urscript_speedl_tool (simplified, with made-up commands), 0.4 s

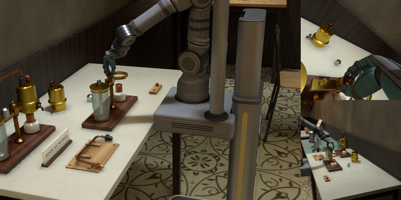R -180 559 1552, -4 100 1, -58 -3 82, 17, tips 13 25 104, 20 54 105, 6 55 105. Base. Camera 733, -1 40 92, 100 3 0

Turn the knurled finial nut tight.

speedl(in_tool([0.001, 0.000, 0.000, -0.05, -0.05, 1.64]), a=5)
rq_move(248)
set_thumb([0.000, 0.000, 0.000])
set_index([0.000, 0.000, 0.000])
set_middle([0.000, 0.000, 0.000])
set_base([0.000, 0.000, 0.000])
